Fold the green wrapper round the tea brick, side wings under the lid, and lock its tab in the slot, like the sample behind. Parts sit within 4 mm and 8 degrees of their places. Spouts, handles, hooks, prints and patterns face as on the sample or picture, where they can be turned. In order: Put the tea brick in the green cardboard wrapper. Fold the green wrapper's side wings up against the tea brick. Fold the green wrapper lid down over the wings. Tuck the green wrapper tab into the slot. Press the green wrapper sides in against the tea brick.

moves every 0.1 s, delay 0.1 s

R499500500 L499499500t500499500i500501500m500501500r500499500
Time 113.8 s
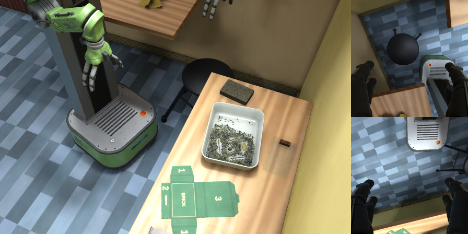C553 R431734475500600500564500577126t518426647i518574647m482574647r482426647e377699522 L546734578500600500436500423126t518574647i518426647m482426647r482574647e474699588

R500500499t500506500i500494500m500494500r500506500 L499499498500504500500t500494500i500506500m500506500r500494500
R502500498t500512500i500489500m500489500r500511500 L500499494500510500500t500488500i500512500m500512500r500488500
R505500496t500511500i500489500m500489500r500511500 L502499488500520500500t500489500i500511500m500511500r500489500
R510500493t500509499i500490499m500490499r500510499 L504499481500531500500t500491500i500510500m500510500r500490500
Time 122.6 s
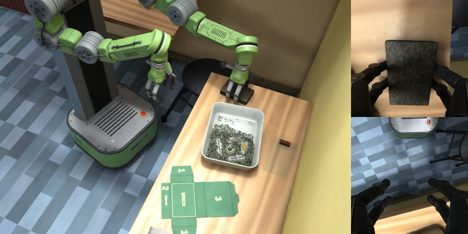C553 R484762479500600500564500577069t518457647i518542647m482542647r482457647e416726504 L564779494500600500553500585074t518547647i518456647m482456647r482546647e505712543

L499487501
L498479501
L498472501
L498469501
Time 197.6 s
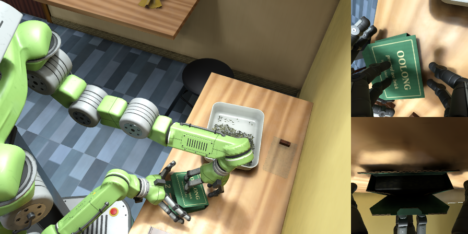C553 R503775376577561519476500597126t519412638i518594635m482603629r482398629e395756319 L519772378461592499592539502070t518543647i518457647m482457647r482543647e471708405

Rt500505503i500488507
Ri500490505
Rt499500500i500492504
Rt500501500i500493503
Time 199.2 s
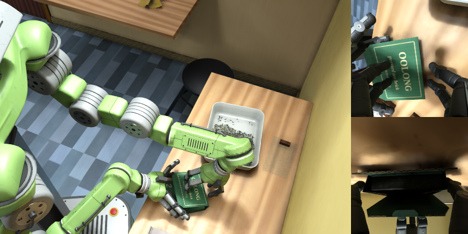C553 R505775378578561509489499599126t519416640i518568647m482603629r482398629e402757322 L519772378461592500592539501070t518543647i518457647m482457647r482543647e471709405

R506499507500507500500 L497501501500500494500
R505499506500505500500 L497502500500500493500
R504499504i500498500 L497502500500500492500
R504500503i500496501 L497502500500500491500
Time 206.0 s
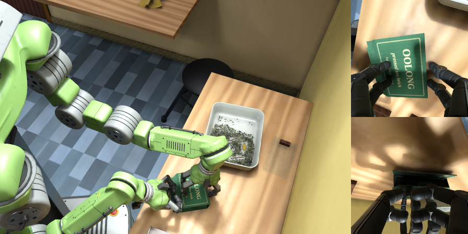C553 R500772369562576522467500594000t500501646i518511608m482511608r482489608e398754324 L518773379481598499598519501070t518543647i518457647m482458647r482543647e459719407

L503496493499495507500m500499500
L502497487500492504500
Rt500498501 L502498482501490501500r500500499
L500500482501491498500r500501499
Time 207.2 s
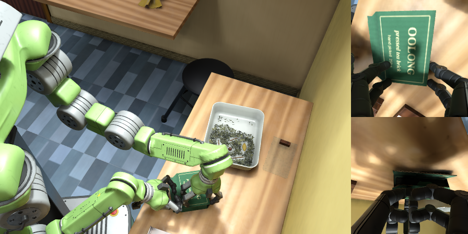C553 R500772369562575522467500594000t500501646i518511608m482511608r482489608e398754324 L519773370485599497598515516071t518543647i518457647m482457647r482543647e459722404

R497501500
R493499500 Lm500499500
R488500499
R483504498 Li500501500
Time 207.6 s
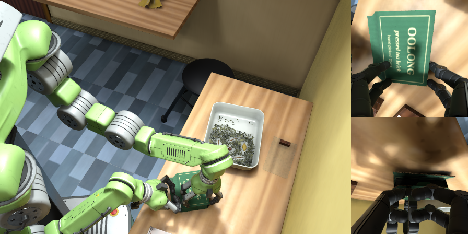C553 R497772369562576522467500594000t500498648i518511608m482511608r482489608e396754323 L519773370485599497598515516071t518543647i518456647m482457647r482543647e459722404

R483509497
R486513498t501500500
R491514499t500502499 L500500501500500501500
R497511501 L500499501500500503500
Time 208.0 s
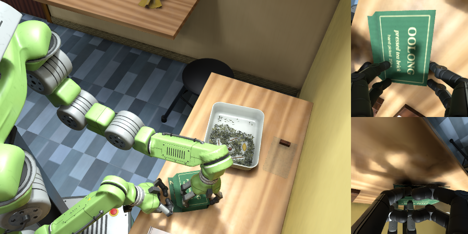C553 R493777368562576521467500594000t501499648i518511608m482511608r482489608e390753319 L519773370484599497598516516071t518543647i518457647m482457647r482543647e459722404

R501507501 L501497501499500505500
R503503501 L501496501499500506500
R504501501 L500497501499500504500
R504500502t499499500
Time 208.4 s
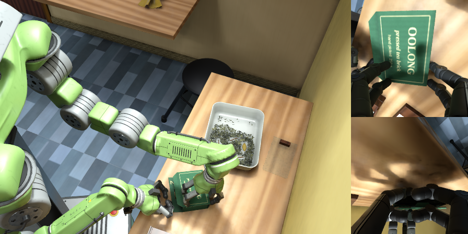C553 R494779368562576522467500594000t501501646i518511608m482511608r482489608e390754320 L519772370477597497596523515070t518544647i518457647m482457647r482543647e463718403

R504500502
R503500501 L499499500500500500500t500499500
R502500501t500498501 L499500500500500499500
Rt500497501 L498501500500500496500t500498500
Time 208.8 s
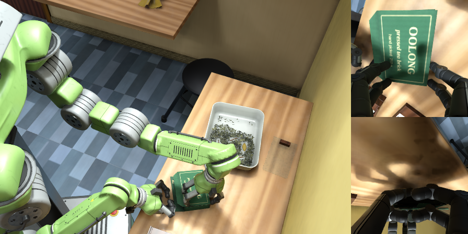C553 R495779368562576522467500594000t500502646i518511608m482511608r482489608e391754320 L519772370478597496596523515071t518544647i518457647m482457647r482544647e463718403

R501500501t500497502 L497502500501500494500
Rt500496502 L497502501501500494500
L498502501501500496500
L499502501500500498500t500497500r500498500
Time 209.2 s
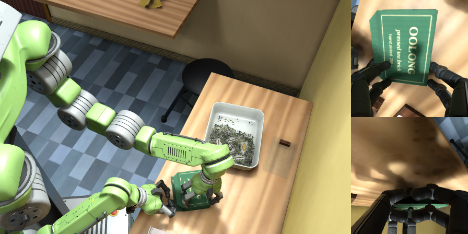C553 R495779368562576522467500594000t500502646i518511608m482511608r482489608e391754320 L519773370485599498598515515071t518544647i518457647m482457647r482544647e459722404

Rt499495502
Li500499500m500501500
Li500500501
R499498501t500494503 Li500500501
R497494502 Li500501500
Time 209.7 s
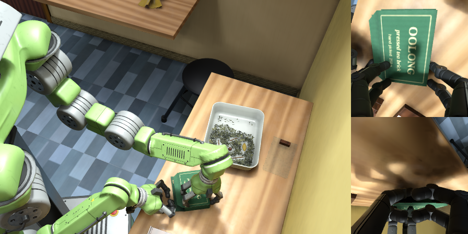C553 R495779368562576522467500594000t500501646i518511608m482511608r482489608e391754320 L519773370486599498598514515071t518543647i518456647m482457647r482543647e459722404

R497489502500501500500
R500485502500502500500
R505484502t500503499
R509487502t500504498 L498502501
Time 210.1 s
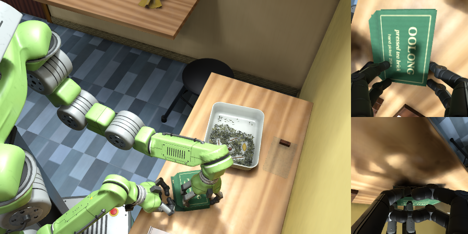C553 R495774369562576521469500595000t500496649i518511608m482511608r482489608e394754321 L519773370485599498598515515071t518543647i518456647m482457646r482543647e459722404

R509493501
R506501501
R504505501 Li500502500
R502507501
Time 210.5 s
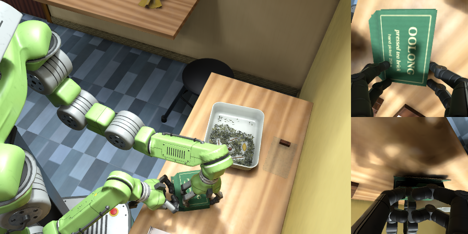C553 R498773369562576521469500595000t500500647i518511608m482511608r482489608e397754323 L519773370486599497598515515071t518543647i518456646m482457646r482543647e459723404

R501507501
R501508501
R502508501 Lm500499500
R503508502t501498501
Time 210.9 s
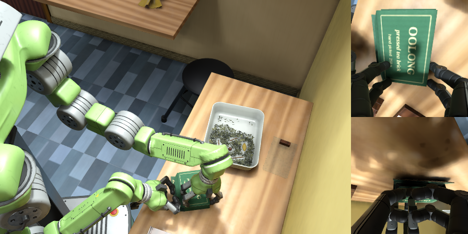C553 R499775369562576521469500595000t500502646i518511608m482511608r482489608e396755323 L519773370486599497598515515070t518543647i518456646m482457646r482543647e459723404

R503507502500501500500t501497502 Lm500499501
R504507501 Lr500500501
R505507502t501495503 Li500502501
R506505502t501493504 Li500501500r500499500
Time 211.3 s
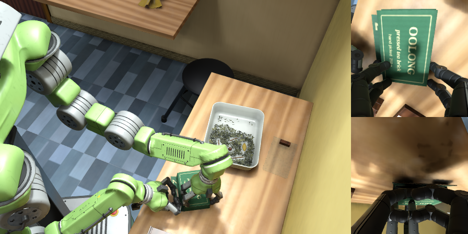C553 R500778369562576520469500595000t500504645i518511608m482511608r482489608e397755324 L519773370486599497598514515070t518543647i518457646m482458647r482544647e459723404

R506502502
Rt499493503 Li500501500
Rt498494502 Li500501500r500499500
R499498500 Lt501498499i500500501
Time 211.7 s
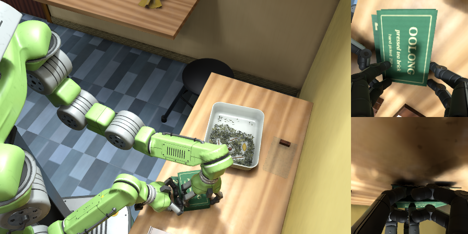C553 R502779370562576520469500595000t502501647i518511608m482511608r482489608e398756324 L519773370486599497598515515070t518543647i518457647m482457647r482543647e459723404

R497497500 Li500499500m500498500
R494495499t498495501
R491492498500501499500 Lt500497500
R489489497500503498500t497497500
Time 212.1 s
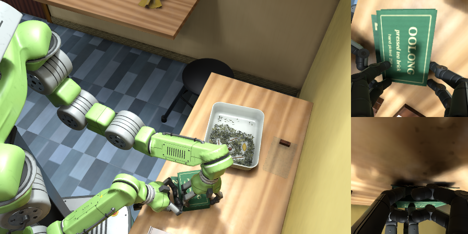C553 R500778370562576520470500595000t501498648i518511608m482511608r482489608e396755323 L519773370485599497598515515070t519543646i518456646m482457647r482543647e459722404

R487489494500504498500 Li500501500
R486493490500505497500t497498499 L498503501t499498500
R486498489500505497500t497501498
R486505488500505498500t500501499 Lt499499500r500500499
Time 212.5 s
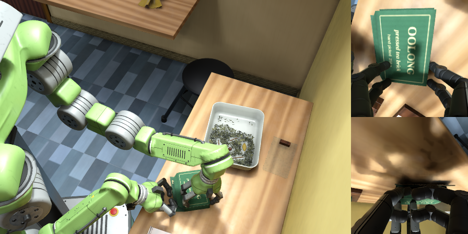C553 R495776366565574516475500597000t499498647i518511608m482511608r482489608e390754319 L519773370485599497598515516070t519542646i518456646m482456647r482543647e459723404

R490506491500504499500t501500501
R495503496 Lt500499501i500501501
hold
Rt500501499 Lm500501500
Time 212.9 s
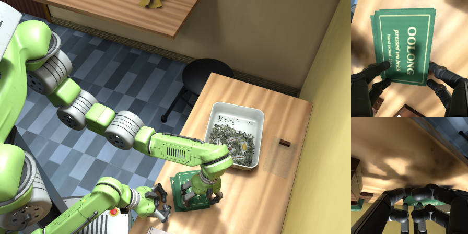C553 R492777363567573514480500598000t500499647i518511608m482511608r482489608e387753316 L519773370485599497598515516070t518542647i518456647m482456647r482543646e459722404

Lm500501500r500500501
R500502499 Lt500500499
R500506496501499500500 Li500502501
R501508496 L499502501500500501500i500502500
R503506498500498500500 L499500501499500505500
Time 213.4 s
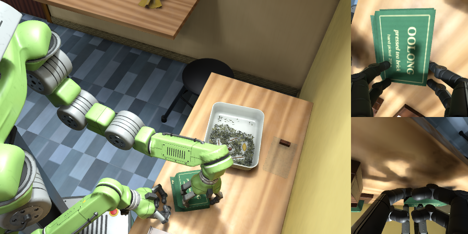C553 R492779362566573515479500598000t500500646i518511608m482511608r482489608e386753317 L519773370485599498598515515070t518543646i518457647m482456647r482543647e459722404

R505504501 L500498501499500507500t500500501
R508502501500498500500 L501496501498500508500
R508500502 L502496501498500508500
R507499502 L501495501499500508500
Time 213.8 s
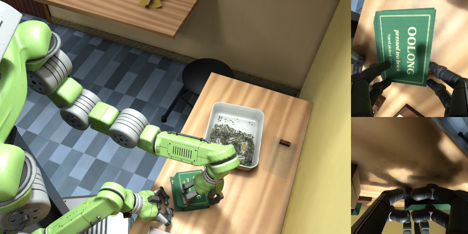C553 R495781362566573516476500597000t500501646i518511608m482511608r482489608e387754319 L519773370475597496595526515070t518543647i518458647m482457647r482543647e465717403

R505498502 L500496501499500506500
R503496501t501499501 Li500499500
R503494501 L499498501
R504493502 L499498501500500500500t500498499r500499499
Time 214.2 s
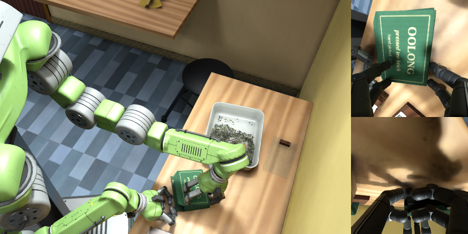C553 R497780362566574517476499597000t500501647i518511608m482511608r482489608e389754320 L519772370468595495593533515070t518544647i518458647m482457647r482544647e468713403

R506495502 L499499500
R507497502t499499500
R508498502 Lr500498500
R508499502
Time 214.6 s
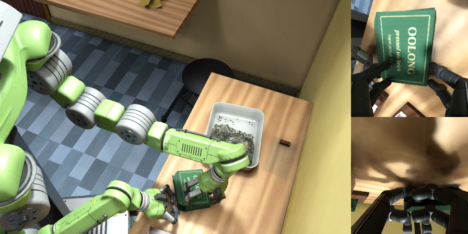C553 R500778363566574517476499597000t501500647i518511608m482511608r482489608e392755322 L520771370468595495593533515071t518544646i518457647m482457647r482545646e468713403

R507500502 Lr500497500
R506501502t498499500 Lt501496500r500495500
R505501502
R504502502 Lr500494500
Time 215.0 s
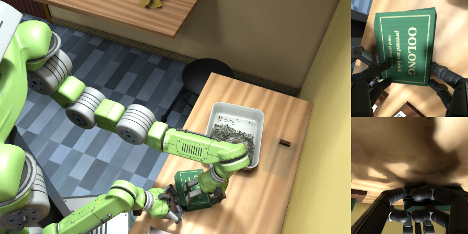C553 R502778363566573516476500597000t500501646i518511608m482511608r482489608e394756323 L520771370468595495593532515072t519545646i518457647m482457647r482546646e468713403

Rt499498501 Lt500495500r500493500
R501503501t500498501
Rt500499501 Lt499494501r500492501
hold
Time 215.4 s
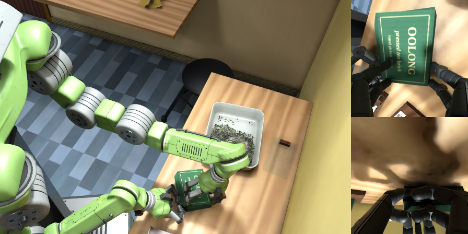C553 R503779363566573517476499597000t499501646i518511608m482511608r482489608e395756324 L520771370468595495593532515071t519544646i518457647m482457647r482545646e468713403

Rt500497501 Lr500492500
Rt500496501
hold
Rt500496502 Lt500495499r500492500
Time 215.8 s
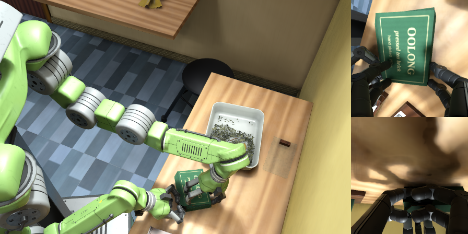C553 R503779363566573517476499597000t500501646i518511608m482511608r482489608e395756324 L520771370468595495594532515070t518543647i518457647m482457647r482544647e468713403

L496501500500500499500
Rt501496502m500501500 L495503500500500496500
Rt501495502 L495504500501500493500r500492499
L495505499501500492500
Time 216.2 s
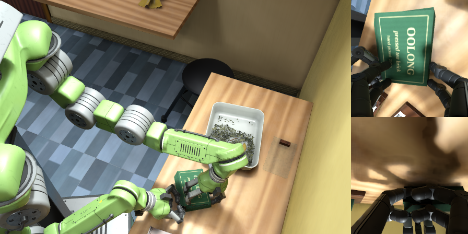C553 R503779363566573517476499597000t500501646i518511608m482511608r482489608e395756324 L520772370473596496595528515069t518543647i518457647m482457647r482543647e465717403

Rt500495502 L495505499502500492500
Rm500499500 L494505499502500492500
Rt499495502 L495503499501500494500
R500501499499500500500 L496502500
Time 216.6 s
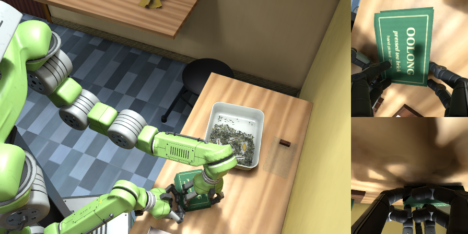C553 R503779364566573517476499597000t501500646i518511608m482511608r482489608e395756324 L519773370485599498598515516069t518542646i518457647m482457647r482543646e459722404

R499501497t499496502 Lt500497500
R496501495t499496502 Lr500493500
R492500495500500501500
R489499495t499497501 Lm500501500
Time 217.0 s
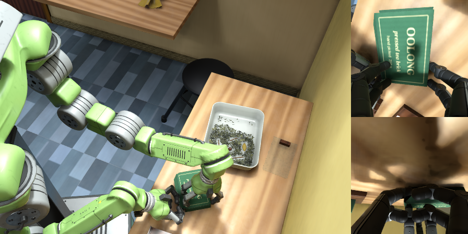C553 R502779362566574516476500597000t500498648i518511608m482511608r482489608e393755323 L519773370485599498598515516070t518542647i518456647m482456647r482542646e459722404

R487497497t500501499
R486493501t500503499 Lt501499500i500502500
R489488506499498501500t500503499 Lm500503500r500495500
R494484511499495501500
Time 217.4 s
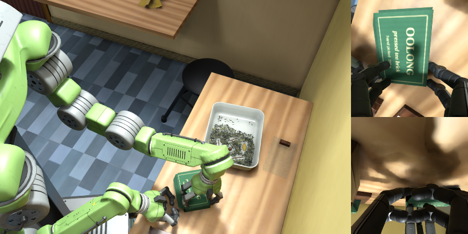C553 R497777361565574516476500597000t500498647i518511608m482511608r482489608e390754321 L519773370485599498598515516070t519541647i518456646m482455646r482542647e459722404

R499484515500494501500 Lt500499500
R504489516500493501500 Li500503500m500503500
R506494513500494501500 Lt499500500r500495500
Lm500504501
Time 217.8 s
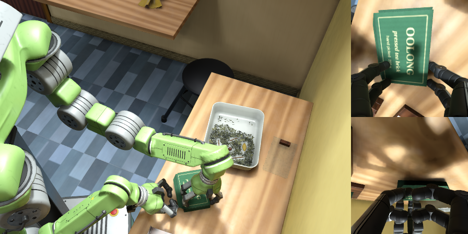C553 R498772367562575522467500594000t500500647i518511608m482511608r482489608e395754323 L519773370485599498598515516070t519542647i518456646m482456646r482542647e459722404

hold
Lr500496500
Lm500505500
R500502500 Lt501500500
R500506500
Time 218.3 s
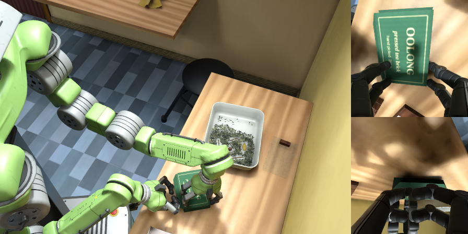C553 R498772368561576523466500594000t500500647i518511608m482511608r482489608e396754323 L519773370485599498598515516069t518542647i518458646m482456647r482542647e459722404

R500509500
R499509500499499500500 Li500502501m500505500r500496499
R499508501 Lt500501500
R499508501 Li500501501
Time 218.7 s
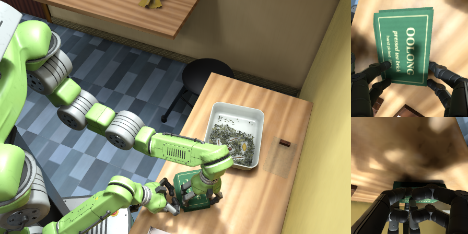C553 R498775368561576523465500594000t500500647i518511608m482511608r482489608e395755323 L519773370485599498598515516069t519543647i518458647m482457647r482543647e459722404

R500506501
L499500501500500501500i500501500
Rt501500500 L499499501500500502500r500496500
R501499500 L500498500499500502500i500500499r500496500
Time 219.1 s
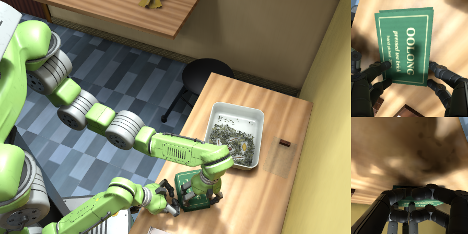C553 R498777368561576523465500594000t500501646i518511608m482511608r482489608e394755323 L519773370483599498597517516069t519543647i518458647m482459647r482543646e460721403

R502499501 L499497500499500502500i500499500m500499500
R502499502t500498501 Lm500497500
R503499501 L499498501
R503499501
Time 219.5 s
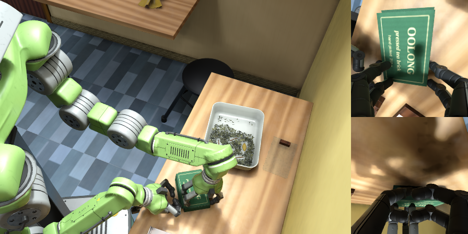C553 R499777368561576523465500594000t501502646i518511608m482511608r482489608e395755324 L519773370481598497597519516070t519544647i518458647m482459647r482543646e461720403

R504500501t499497501 Lt499499500r500496500
R504500502t499496501 Lm500499500
R504500501t499496502 L498500501500500499500
R503501501t499495502 L498501500500500498500t500498500
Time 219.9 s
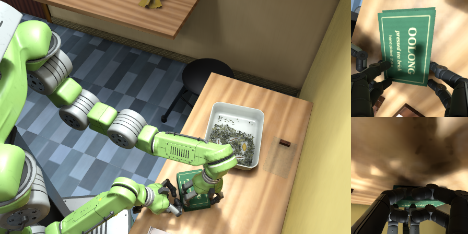C553 R501778369561576523465500594000t501502646i518511608m482511608r482489608e396756324 L519773370481598497597519516071t518544647i518457647m482458647r482544647e461720404

R504501501 L498501500501501497500
R504501502t498494503 L497501500501501497500t500497500
R504501501t498493503 L497501500500500498500r500494500
Rt499492503 Lt500496500r500493500
